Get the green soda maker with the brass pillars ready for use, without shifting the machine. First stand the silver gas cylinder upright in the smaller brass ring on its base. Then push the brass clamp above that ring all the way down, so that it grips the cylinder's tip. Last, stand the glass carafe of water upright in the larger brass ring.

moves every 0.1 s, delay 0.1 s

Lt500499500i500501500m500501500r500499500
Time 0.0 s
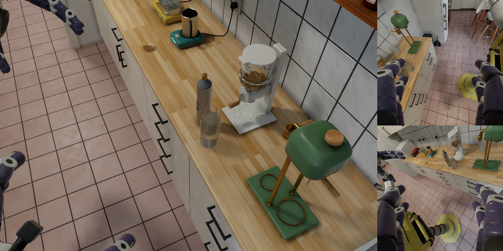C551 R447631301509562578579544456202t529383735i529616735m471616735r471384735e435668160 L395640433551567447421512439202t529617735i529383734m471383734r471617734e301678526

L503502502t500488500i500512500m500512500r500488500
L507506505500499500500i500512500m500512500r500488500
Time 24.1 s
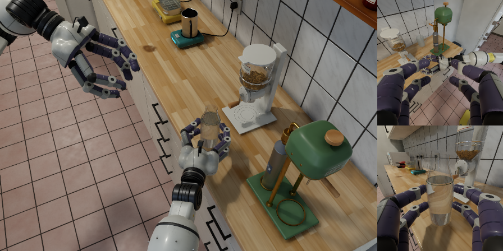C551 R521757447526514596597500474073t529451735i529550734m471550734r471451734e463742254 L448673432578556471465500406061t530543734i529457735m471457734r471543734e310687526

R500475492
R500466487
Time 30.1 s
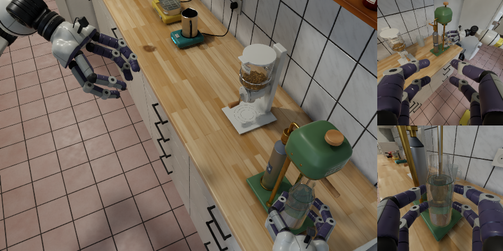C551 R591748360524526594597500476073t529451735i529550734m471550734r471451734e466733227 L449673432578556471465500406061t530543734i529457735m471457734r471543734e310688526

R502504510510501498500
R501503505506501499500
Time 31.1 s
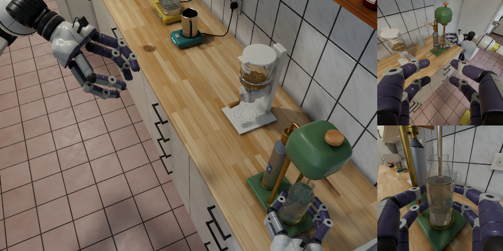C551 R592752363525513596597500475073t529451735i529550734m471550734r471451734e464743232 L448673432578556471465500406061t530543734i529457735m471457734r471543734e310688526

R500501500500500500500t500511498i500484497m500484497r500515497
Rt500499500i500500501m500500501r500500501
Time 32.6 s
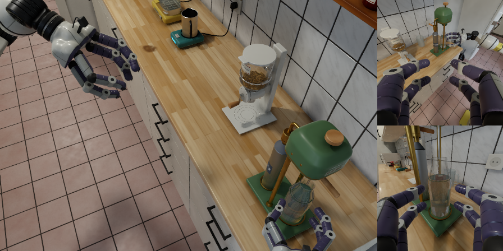C551 R589750352527516595596500473088t529443735i529557735m471557735r471443735e463745217 L448673432578555471465500406061t530543734i529457735m471457734r471543734e310688526

R487476465485506506500
R489477466485506506500
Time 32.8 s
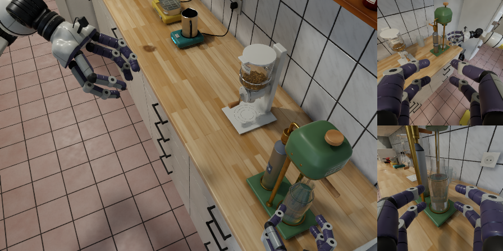C551 R587746345531524592595500468088t529443735i529557735m471557735r471443735e462738205 L448673432578555471465500406061t530543734i529457735m471457734r471543734e310688526

R491479468486505505500
R493485476488503505500
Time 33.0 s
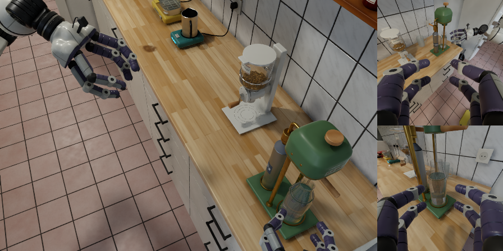C551 R585741338535534587593501463088t529443735i529557735m471557735r471443735e461727195 L448673432578555471465500406061t530543734i529457735m471457734r471543734e310688526

R496489484491502504500
R498493492495501502500
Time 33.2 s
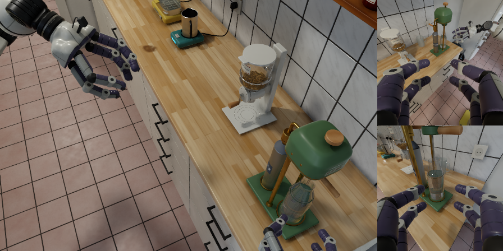C551 R583739332537542583591500459088t529443735i529557735m471557735r471443735e460719190 L448673432578555471465500406061t530543734i529457735m471457734r471543734e310688526

hold
hold
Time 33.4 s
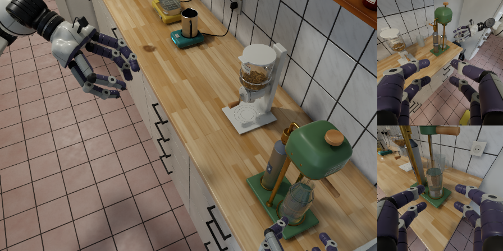C551 R583737330537546581591500458088t529443735i529557735m471557735r471443735e460716189 L448673432578556471465500406061t530543734i529457735m471457734r471543734e310688526

hold
hold
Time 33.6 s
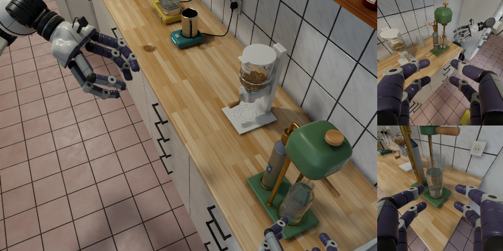C551 R583737330537546580591500458088t529443735i529557735m471557735r471443735e460716190 L448673432578556471465500406061t530543734i529457735m471457734r471543734e310688526

hold
R500500500
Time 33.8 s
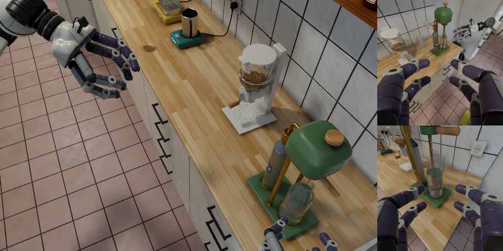C551 R583737330537546581591500458088t529443735i529557735m471557735r471443735e460716190 L448673432578556471465500406061t530543734i529457735m471457734r471543734e310688526

R500500499
R500500499
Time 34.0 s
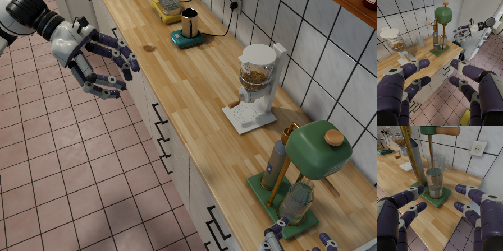C551 R583737330537546581591500458088t529443735i529557735m471557735r471443735e460716190 L448673432578556471465500406061t530543734i529457735m471457734r471543734e310688526

hold
hold
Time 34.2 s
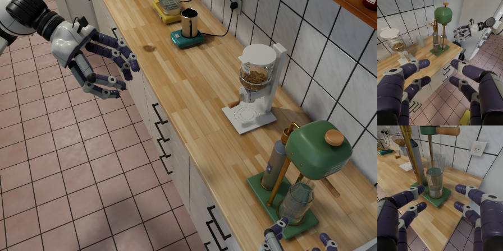C551 R583737329537546581591500458088t529443735i529557735m471557735r471443735e460716190 L448673432578556471465500406061t530543734i529457735m471457734r471543734e310688526

hold
hold
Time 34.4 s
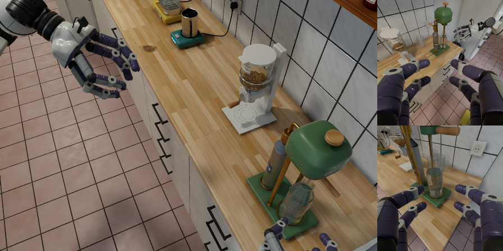C551 R583737329537546581591500458088t529443735i529557735m471557735r471443735e460716190 L448673432578556471465500406061t530543734i529457735m471457734r471543734e310688526

hold
hold
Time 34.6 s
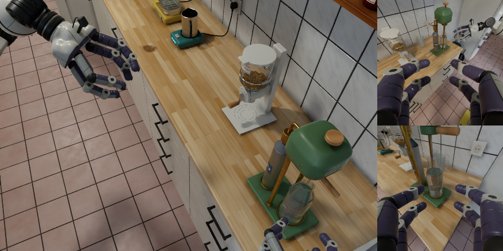C551 R583737329537546581591500458088t529443735i529557735m471557735r471443735e460716190 L448673432578556471465500406061t530543734i529457735m471457734r471543734e310688526

hold
hold
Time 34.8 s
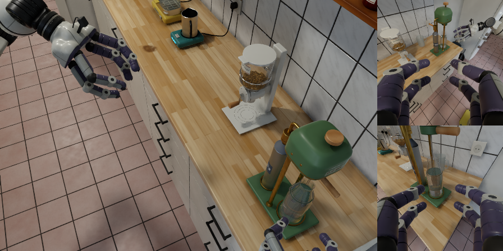C551 R583737329537546581591500458088t529443735i529557735m471557735r471443735e460716190 L448673432578556471465500406061t530543734i529457735m471457734r471543734e310688526

done
